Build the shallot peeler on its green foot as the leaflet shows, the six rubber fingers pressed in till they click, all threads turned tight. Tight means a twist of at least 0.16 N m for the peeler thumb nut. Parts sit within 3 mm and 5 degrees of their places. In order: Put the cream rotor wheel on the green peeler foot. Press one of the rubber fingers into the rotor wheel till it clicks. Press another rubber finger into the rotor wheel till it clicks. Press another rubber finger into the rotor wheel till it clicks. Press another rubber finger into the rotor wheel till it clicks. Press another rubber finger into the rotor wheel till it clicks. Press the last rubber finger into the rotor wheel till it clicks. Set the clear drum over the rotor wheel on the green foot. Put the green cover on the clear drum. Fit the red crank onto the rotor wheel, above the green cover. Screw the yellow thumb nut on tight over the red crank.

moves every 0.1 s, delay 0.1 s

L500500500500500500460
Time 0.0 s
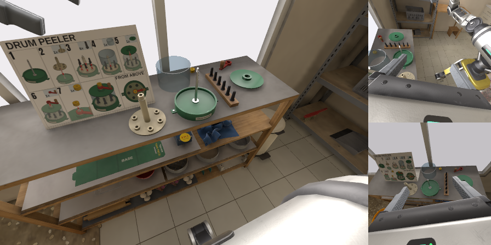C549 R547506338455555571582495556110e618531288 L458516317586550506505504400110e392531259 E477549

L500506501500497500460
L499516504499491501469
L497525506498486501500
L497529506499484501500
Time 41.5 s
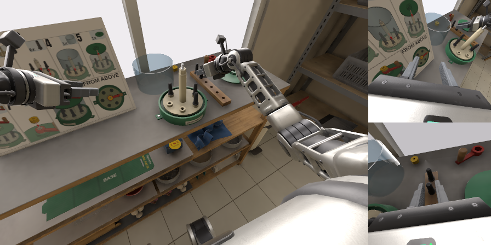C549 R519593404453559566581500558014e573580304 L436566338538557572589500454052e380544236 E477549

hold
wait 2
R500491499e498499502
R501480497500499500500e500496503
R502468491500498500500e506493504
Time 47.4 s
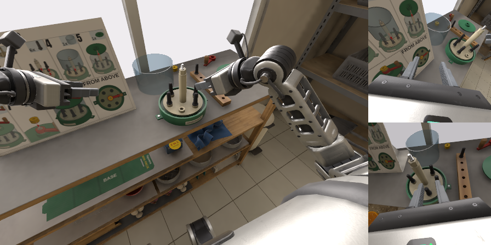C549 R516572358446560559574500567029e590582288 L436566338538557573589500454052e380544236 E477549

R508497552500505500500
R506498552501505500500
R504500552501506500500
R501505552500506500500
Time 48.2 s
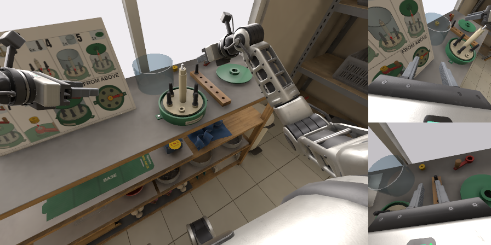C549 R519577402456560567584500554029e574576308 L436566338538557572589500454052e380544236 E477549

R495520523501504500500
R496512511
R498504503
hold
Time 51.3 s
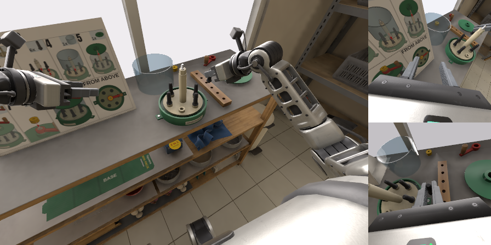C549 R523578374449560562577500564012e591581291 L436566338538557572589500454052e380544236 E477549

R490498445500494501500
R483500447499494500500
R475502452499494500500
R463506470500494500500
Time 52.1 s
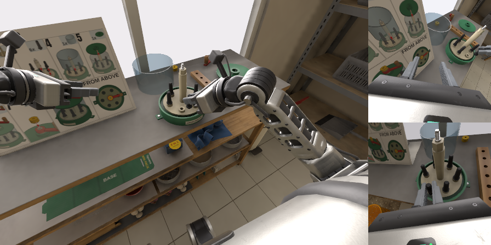C549 R500581344439560552565500576012e585588286 L436566338538557572589500454052e380544236 E477549

R495501504
hold
R501500500
hold
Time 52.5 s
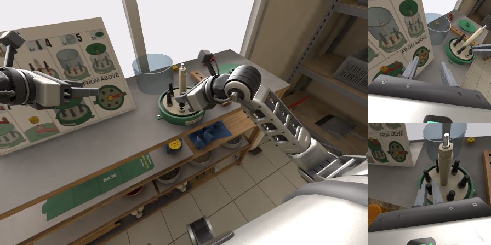C549 R498581346438560551564500577013e584588287 L436566338538557572589500454052e380544236 E477549

hold
R500505500
R500510500500499500500
R499512500
R500512500
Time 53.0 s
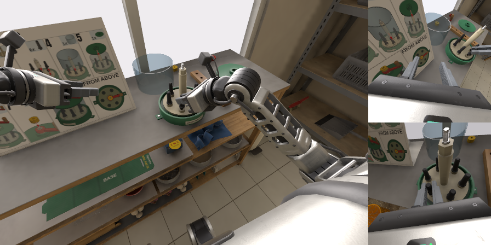C549 R498583346438560551563500577013e584588285 L436566338538557572589500454052e380544236 E477549

R500515500
R501519500
R501519500
R501514500
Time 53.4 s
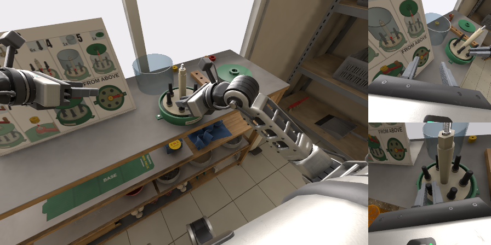C549 R498586346436557552563499578013e585589283 L436566338538557573589500454052e380544236 E477549

R501508500
R501502500
R501500500
hold
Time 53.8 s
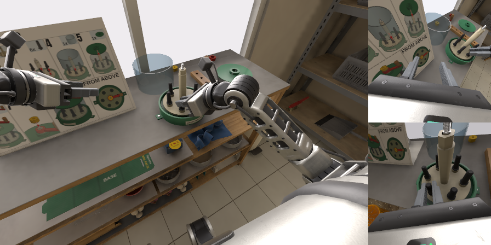C549 R498586346437558551563500578013e585589283 L436566338538557572589500454052e380544236 E477549

hold
hold
R500500500499500500513
hold
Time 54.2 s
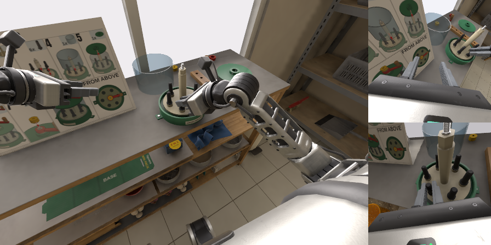C549 R498586346437559550563500578024e585588284 L436566338538557572589500454052e380544236 E477549

hold
hold
R501498499
R504490497
R509481494500501500500
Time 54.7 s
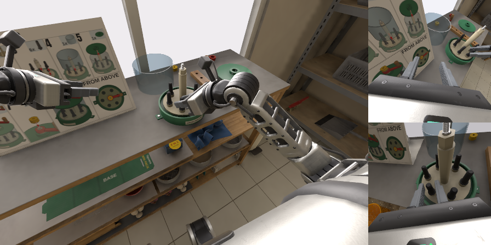C549 R498585346438560550563501578026e585588285 L436566338538557572589500454052e380544236 E477549

R518474494500503500500e507494503
R527472497500505500503
R532476510500507499500
R535482525500508499500
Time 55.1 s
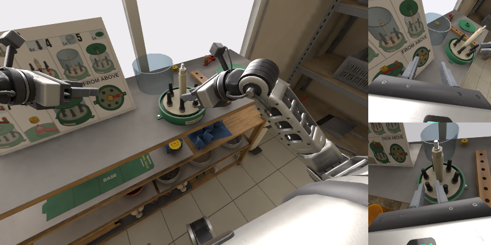C549 R506575344440560553566501575029e589585285 L436566338538557572589500454052e380544236 E477549

R533488536500508500500
R530493541500508500500
R528497544500509500500
R526499545500509500500
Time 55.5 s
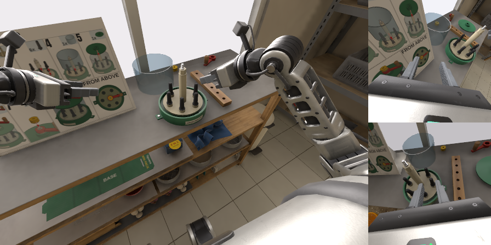C549 R521569360448560560576500565029e593579290 L436566338538557572589500454052e380544236 E477549

R525501546500508499500
R523501546500508499500
R521501547500509500500
R519501548500509500500e485494519
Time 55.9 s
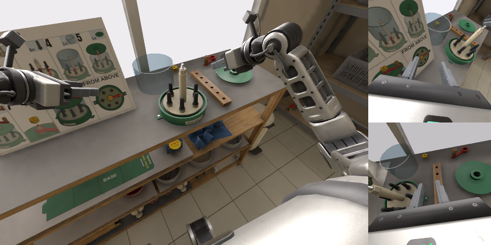C549 R532569380456561566583500555029e591575297 L436566338538557572589500454052e380544236 E477549

R515502548500508500500
R510501547500508499500
R503500539500507499500
R497500529500505500500
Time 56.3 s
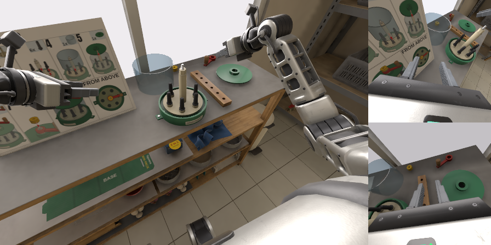C549 R538570401465562570590500545029e583571307 L436566338538557573589500454052e380544236 E477549

R497500516
hold
hold
hold
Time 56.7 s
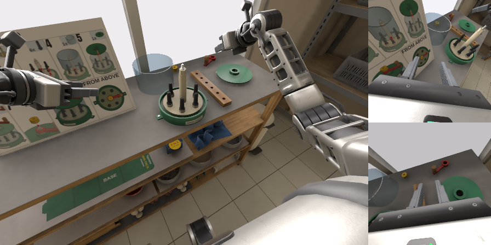C549 R537570407467561572591500542029e580570309 L436566338538557572589500454052e380544236 E477549

B500500501
B500500510
B500500527
R498500500 L498500500 B500500545
R497500500 L498500499 B500500556
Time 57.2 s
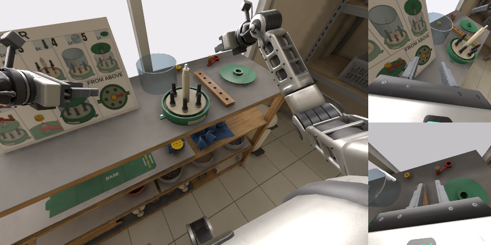C549 R537570407467561572591500542029e580570309 L436566338538557572589500454052e380544236 E477549

B500500561
B500500559
L500500500 B500500550
B500500535
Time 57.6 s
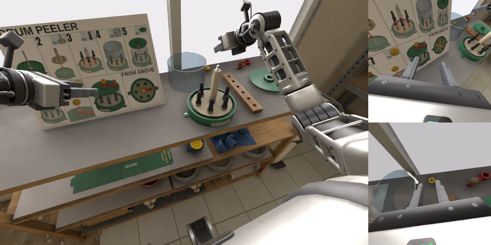C549 R537570407467561572591500542029e579570310 L436566338538557573589500454052e380544233 E477549

R501500500 L501500501 B500500517
R502500500
L502500501
hold
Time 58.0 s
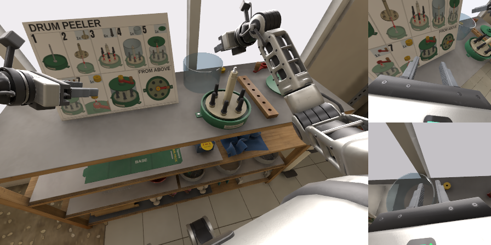C549 R537570407467561572591500542029e580570309 L436566338538557572589500454052e380544236 E477549

hold
hold
R500508502
R500516504
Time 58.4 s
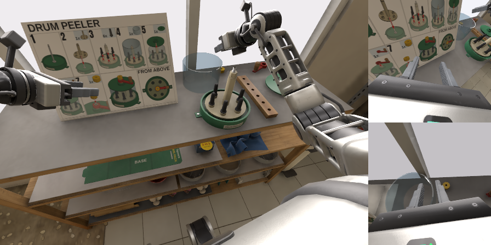C549 R537571407467561572591500542029e580571309 L436566338538557572589500454052e380544236 E477549

R499520505
R498519505
R498518504
R498515504
